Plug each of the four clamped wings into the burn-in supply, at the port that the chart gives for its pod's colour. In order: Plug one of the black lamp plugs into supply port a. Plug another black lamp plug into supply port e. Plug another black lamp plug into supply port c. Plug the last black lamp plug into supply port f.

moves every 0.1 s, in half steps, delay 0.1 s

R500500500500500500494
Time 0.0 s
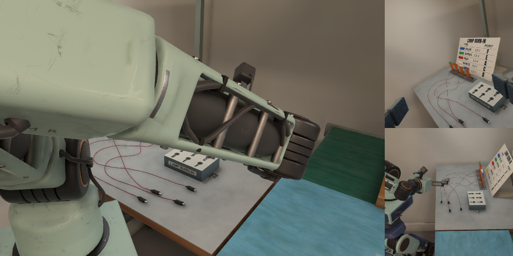C526 R505561387462525589592503538138e469505276

R495506507492496499500
R487516519479490497491
R482524528472488495500
R479528531469486495493
R479528528468486493500
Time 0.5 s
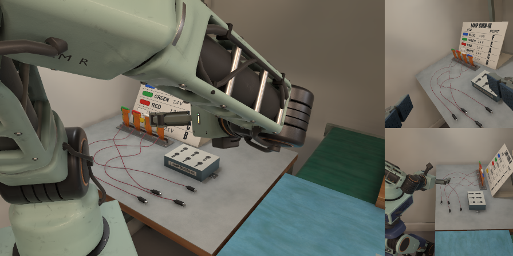C526 R502565391457539581590508544125e471498284

R481528530467486492492
R479528528468488490500
R477528525468488488500
R483520517477492491500e498476547
R494508508e512504495
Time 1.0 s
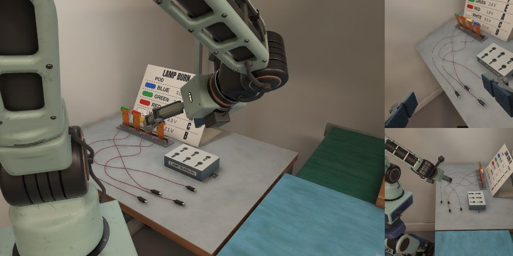C526 R496572399453566559585515551113e473484305

R502500499499500498500e518520469
R498502501497498497492e516518476
R489512512486494493500e504494520
R481524521474490488484e494472561
R477528525470488483500e490466574
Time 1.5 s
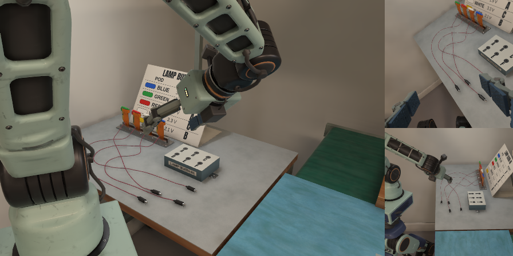C526 R495575401453572551583516553101e476485304

R478528524470488483492e478462588
R478528521472490482500e467464591
R475530524472488479487e463472586
R477530522475488480500e464480578
R477532522476488478485e463484577
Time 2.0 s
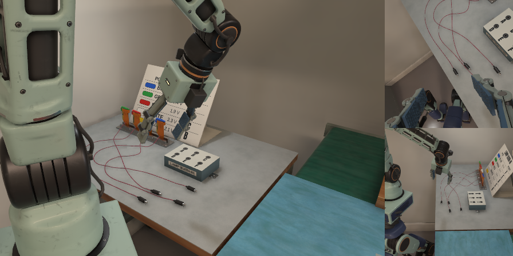C526 R489583408464590523580517557079e469476328

R474532522476488475500
R473532521478488474483
R473532521479488473500
R474534519481488474479
R473538521482486473500
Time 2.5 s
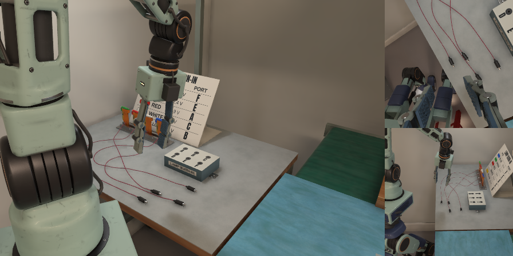C526 R482591414485599499577512563054e459473348

R470542520482486473485
R469544516485484473500
R469548513487484472500
R474552509489486475500
R478552505490486479500
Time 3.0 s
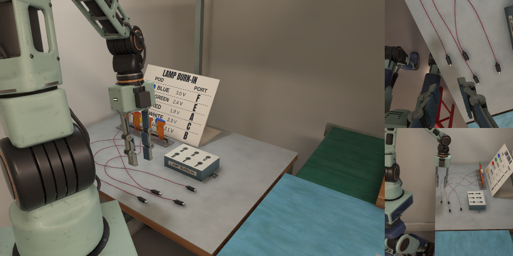C526 R473604418513598483569504572035e442477367

R486548499493490485500
R492540497497494490500
R499530496498496494500
R500520494
R502510496
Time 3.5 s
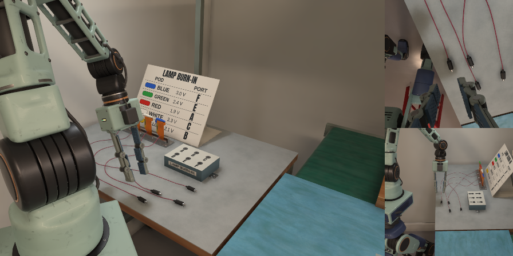C526 R471615418525594479564500577035e429484378

hold
R500500500
hold
R501504502500500500490
R501520504
R502536509502498499488
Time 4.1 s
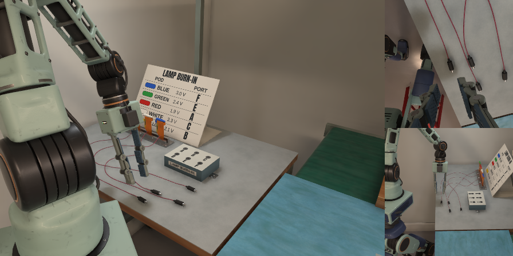C526 R471616418525595479564500577034e428484379

R502544509
R504544507
R502540509
R500536506
R501530504
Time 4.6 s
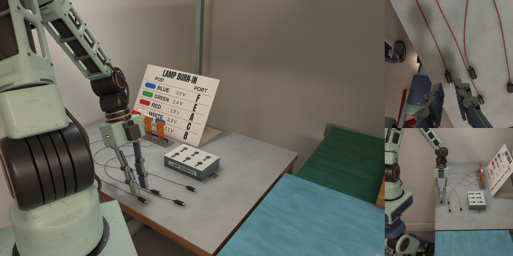C526 R472627420526594479563500578022e425491389

R501524502
R501518502
R500514500
hold
R500502500
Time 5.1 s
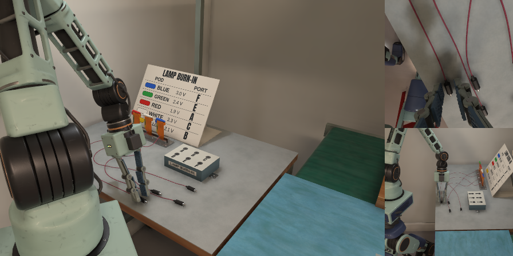C526 R472634421526594480563500578022e424495395

hold
hold
R500500500500500500478
hold
hold
hold
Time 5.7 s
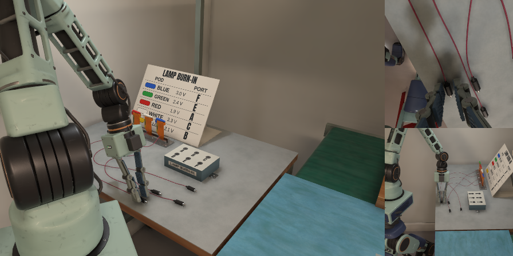C526 R472634421526595480563500578014e424495395

hold
hold
R500496500501500502500
R503480503507502505500
R507466505515504511500
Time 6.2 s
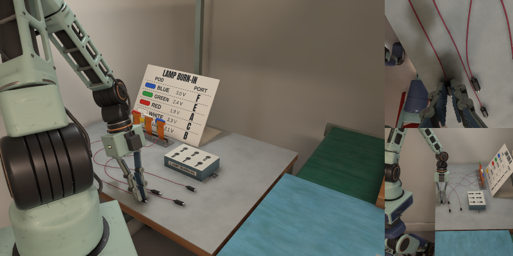C526 R472634421525595480563500578010e425495394

R512460511520506517500
R517460520525506520500
R519462526527508522500
R523464530528508523500
R526468536528508523500
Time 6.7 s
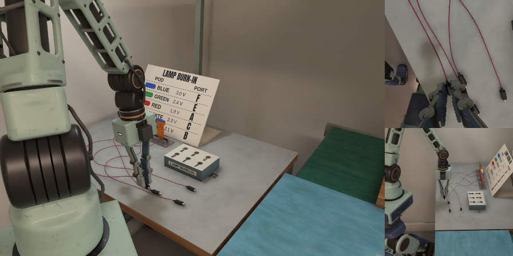C526 R475623425509600499568495574010e441483382

R529472541527508522500
R531474545528508521500
R530476548528506521500
R533478551529506522500
R535482554529508522500
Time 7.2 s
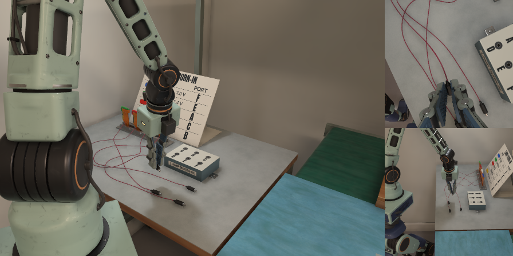C526 R483616436489596524574491567010e458479375

R537486555529508522500
R533490554528508523500
R534492555529508522500
R533494554529508522500
R530498551529508522500
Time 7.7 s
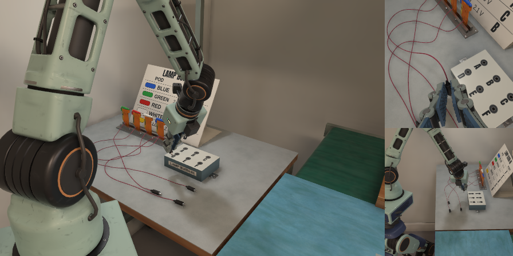C526 R493612451473582550581491558010e472484382

R530502551529508522500
R529504549529508522500
R524506543527508522500
R520510538528508523500
R517514535528508523500
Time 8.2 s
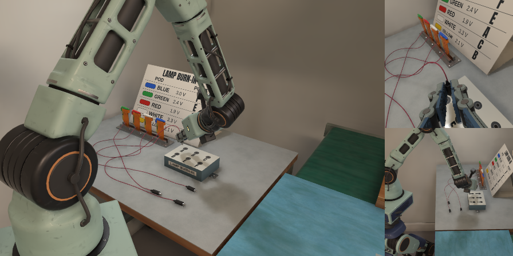C526 R501613464463559571586494550010e488495391

R515516530528508521500
R512518524525508520500
R506518519517504514500
R500514513508502506500
R498508507
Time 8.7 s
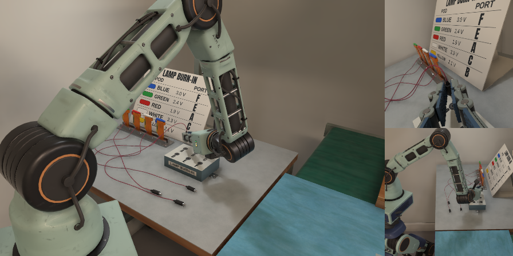C526 R505617472459533585590499544010e504512397

hold
hold
R499502498500500500500
R498508494503500500500
R497512490504500502500
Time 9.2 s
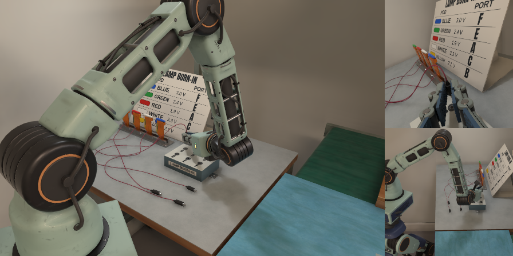C526 R505618472459532585590499543010e504513398

R497514490504500502500
R499514493
R499512496503500500500
R499510498
R499510498500500500500
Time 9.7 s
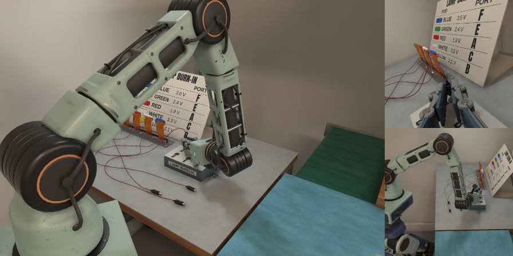C526 R504622470459529586590499543010e507517398

R500510500
R500512500
R500516500
R500520500
R500526500
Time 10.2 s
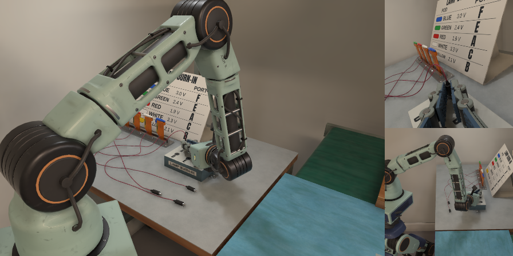C526 R504624470459528587590499543010e509520399

R498528501
R498528501
R500524500
hold
R500516500
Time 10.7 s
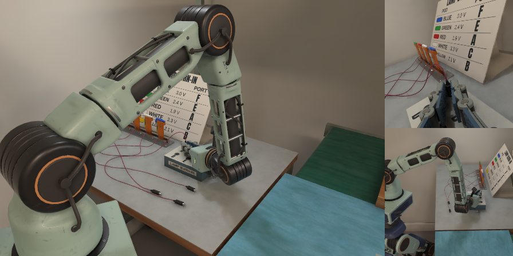C526 R504625470458526587590498544010e510523399

R500508500
R500502500
R500500500
hold
hold
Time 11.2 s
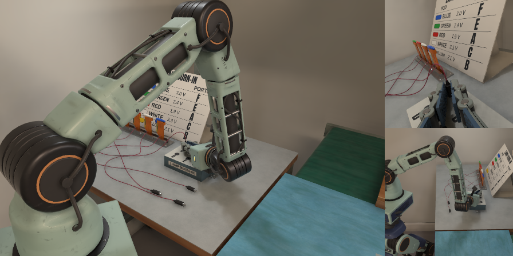C526 R504625471459529586590499543010e509521399

R499500498500500500512
hold
hold
hold
hold
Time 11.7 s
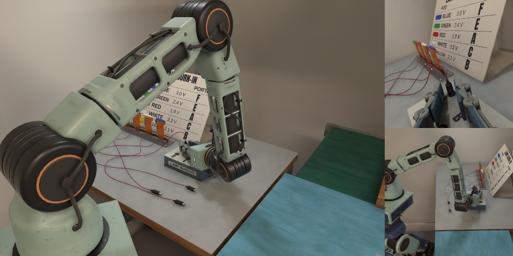C526 R504625470459529586590499543022e509521399

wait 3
R504490489495498497500
R506482476489496491500
R505478469483494483500
R501480467476490478500
R494480465475488477500
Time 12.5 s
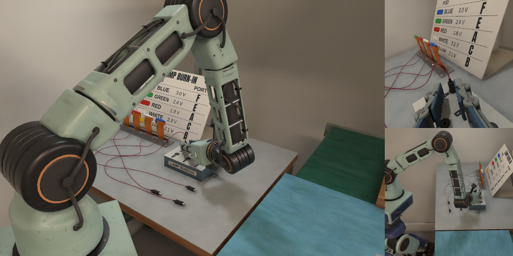C526 R505622466459538583589496546022e505513397

R490484464474490475500
R489486462474490475500
R485486460474490475500
R480490462472488477500
R476492460472488477500
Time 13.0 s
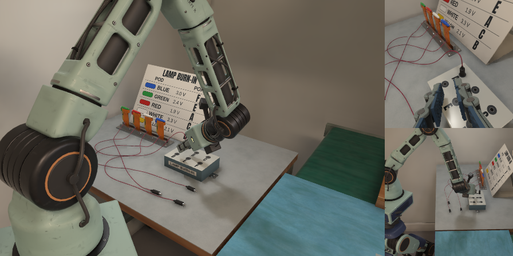C526 R503617456464566566582489556022e488495391

R476494460472490477500
R473496460474490475500
R470498462474488475500
R470500462472488477500
R472504464472490477500
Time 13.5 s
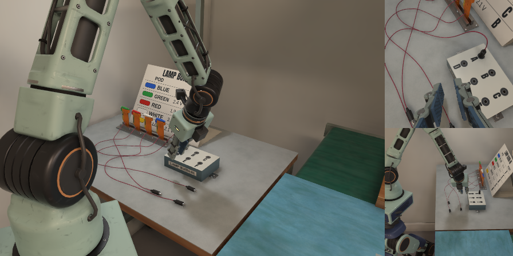C526 R496615445476587544573486567022e470484382

R470506465472490477500
R470506465472490477500
R473508468474490475500
R472512471474488475500
R472514474472488477500
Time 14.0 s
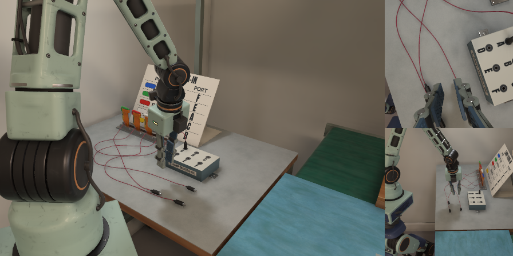C526 R488616435495598520563488576022e456480378

R475516477471490475500
R479516481472490474500
R483516486474490475500
R484518487474490475500
R488520492477492480500
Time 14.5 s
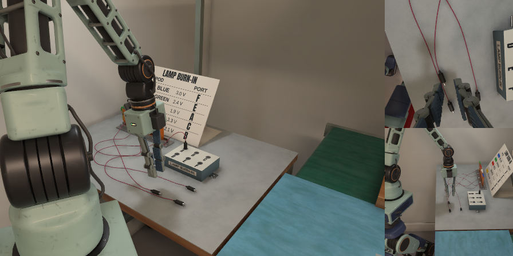C526 R482620430517598495553495585022e438485385

R492520497485494486500
R496512498492498494500
R499504498
R500500500500500500500
hold
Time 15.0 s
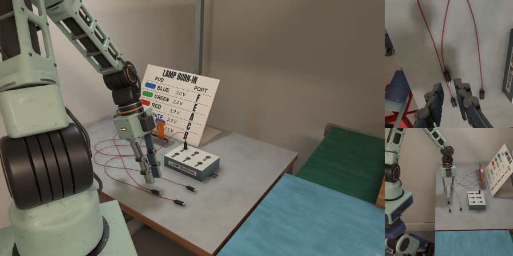C526 R480624429528595484549500587022e427492392

R500502500
R500514500
R499526498
R500530500
R500528500
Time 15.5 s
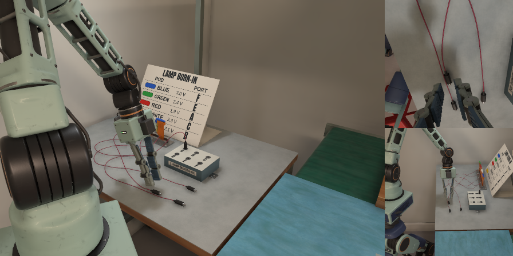C526 R480627429528595484549500587022e427493394

R500526500
R500520500
R500516500
R500512500
hold
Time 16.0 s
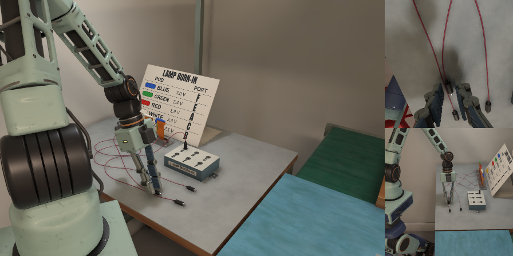C526 R480633429528595484549500587022e427497398

hold
R500500500
hold
R500500500500500500478
hold
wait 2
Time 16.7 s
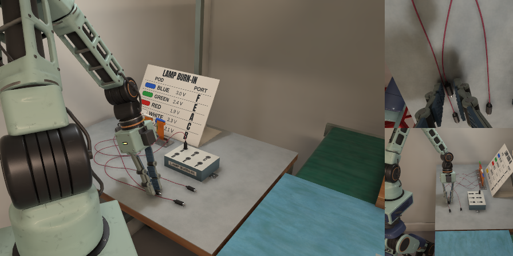C526 R480634429528595484549500587015e427497399

hold
hold
R500498500
R501482502507502505500
R505466503513504512500
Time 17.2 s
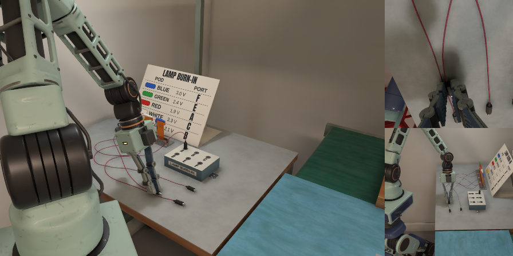C526 R480634429528595484549500587010e427497399

R511460504520508520500
R515462508522510523500
R516464510524510525500
R519466516526510525500
R521470519526510525500
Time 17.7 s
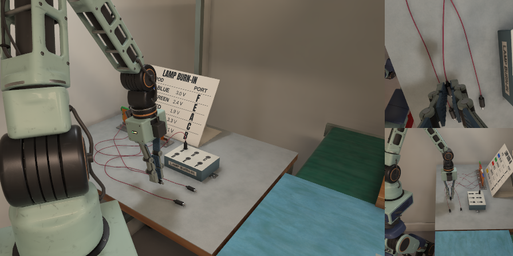C526 R483624430511599501556493583010e444485386

R525472520526512525500
R525476520526512525500
R527478522526510525500
R528480526526510525500
R528484526526510525500
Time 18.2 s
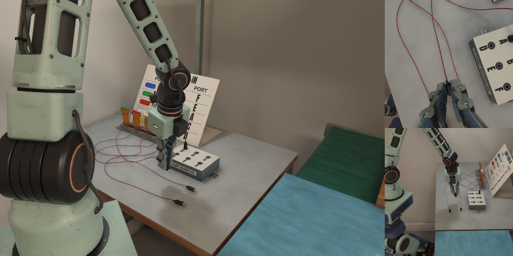C526 R489617436489596525566488574010e462480377

R528488526525510523500
R531490527526510525500
R529494528526510525500
R528496526526510525500
R526500525525512523500
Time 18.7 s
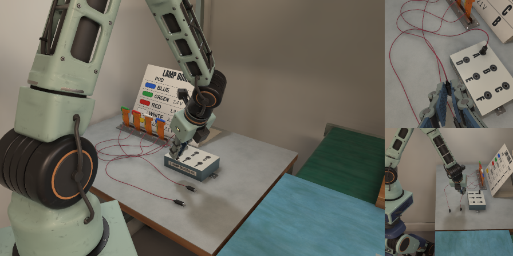C526 R497614443471582549576488564010e476484379

R525502523526512525500
R524504525528510523500
R524506522528510523500
R520510520526512525500
R518514518525512523500
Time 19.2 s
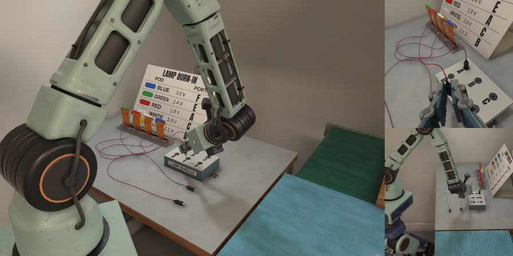C526 R504615449461559570584492554010e494495385

R511516517525510523500
R510516515525510523500
R506516513517508517500
R501516510509504508500
R500510506503502503500
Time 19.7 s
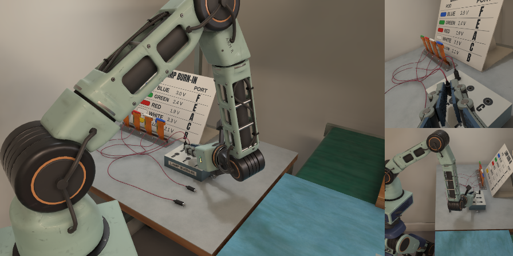C526 R507619454458534584590499545010e511511388

hold
hold
hold
hold
R496504498504500502500
R495508497507500502500
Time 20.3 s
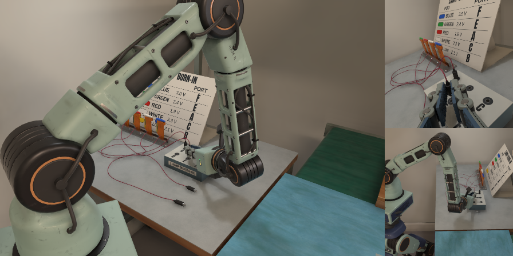C526 R507620455459532585590500544010e512513389

R496510498
R499506498503500500500
R500506500
R500510500
R500514500
